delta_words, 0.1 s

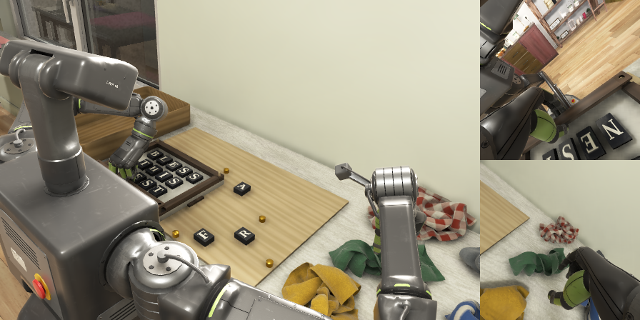R 331 566 631, 0 100 0, 67 0 74, 29, tips 15 16 124, 15 77 126, 6 43 74, -10 40 66, -22 39 59. L -287 665 946, 2 100 0, 68 -1 74, 17, tips 15 -30 125, 23 -63 125, 7 -62 126, -10 -43 56, -22 -42 51. Base. Camera 724, 3 52 85, 100 -5 0

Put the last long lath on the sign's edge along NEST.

R right 0 open 1t500500500i500499500m500500500r500500500l500500500 L left 2 down 2 near 1 close 15t501488497i499504499m499506498r500500500l501500500 B500500500
